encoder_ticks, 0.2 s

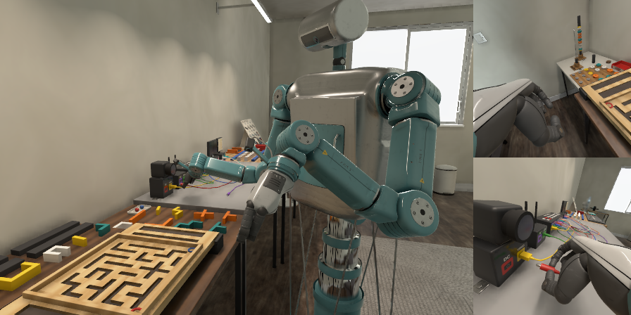R joints 13 5 35 94 -49 -79 107, 339 -619 53, 32 -46 -83, -70 -70 12, 1, tips 18 35 106, 21 56 108, 6 45 62. L joints 30 20 -20 116 0 -98 77, 540 238 190, 32 -27 -91, -65 -76 0, 10, tips 17 -29 106, 17 -65 108, 7 -44 74. Torso joints 351. Base. Camera 810 702 436, -48 -86 -18, -87 49 0
2193,2110,2450,3118,1493,1144,3270,1,18,35,106,21,56,108,6,45,62,2393,2279,1825,3366,2046,928,2929,10,17,-29,106,17,-65,108,7,-44,74,351,0,0,2048

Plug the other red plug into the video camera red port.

2241,2157,2398,3012,1484,1098,3353,0,20,45,101,21,46,102,6,45,63,2393,2280,1826,3366,2046,928,2929,10,17,-30,106,17,-64,108,7,-44,74,351,0,0,2048
